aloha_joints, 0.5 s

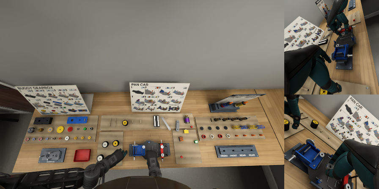R joints -30 34 -71 122 -55 -73 80, 81 -48 95, 0 -1 -100, 100 9 0, 8, tips 15 29 124, 15 60 126, 6 45 62, -10 43 56. L joints -1 70 -91 135 -36 -39 58, 80 144 110, 0 0 -100, -57 82 0, 48, tips 15 -3 125, 15 -90 126, 6 -43 74, -10 -40 66. Torso joints 657. Base. Head 0 69. Camera 216 0 887, 36 0 -93, 0 -100 0
[-0.012, 1.222, -1.586, 2.354, -0.630, -0.680, 1.016, 0.50, 0.015, -0.003, 0.125, 0.015, -0.090, 0.126, 0.006, -0.043, 0.074, -0.010, -0.040, 0.066, -0.522, 0.597, -1.239, 2.131, -0.965, -1.266, 1.392, 0.09, 0.015, 0.029, 0.124, 0.015, 0.060, 0.126, 0.006, 0.045, 0.062, -0.010, 0.043, 0.056, 0.657, 0.000, 0.000, 0.000, -0.002, 1.201]

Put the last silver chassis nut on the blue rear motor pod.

[-0.012, 1.222, -1.585, 2.354, -0.631, -0.678, 1.018, 0.51, 0.015, -0.003, 0.125, 0.015, -0.090, 0.126, 0.006, -0.043, 0.074, -0.010, -0.040, 0.066, -0.497, 0.478, -1.255, 2.015, -0.976, -1.249, 1.370, 0.00, 0.016, 0.041, 0.121, 0.017, 0.049, 0.123, 0.006, 0.045, 0.062, -0.010, 0.043, 0.056, 0.657, 0.000, 0.000, 0.000, -0.005, 1.201]
